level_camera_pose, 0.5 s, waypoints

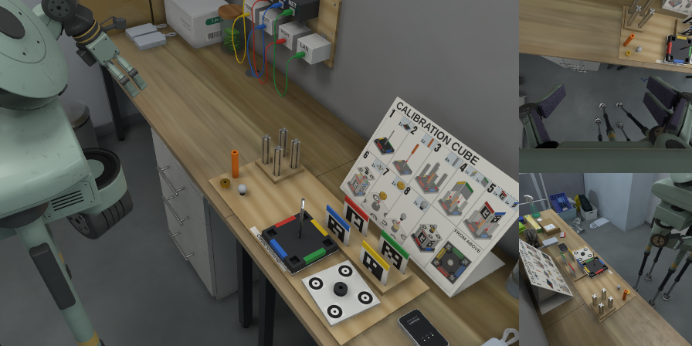R -315 655 1026, 39 91 14, 60 -14 -79, 120. Base. Camera 985, 1 68 73, 100 -1 0
R421664506539591514560486421120 B500500500

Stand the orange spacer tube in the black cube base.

R421664506539591515560487421120 B451424501
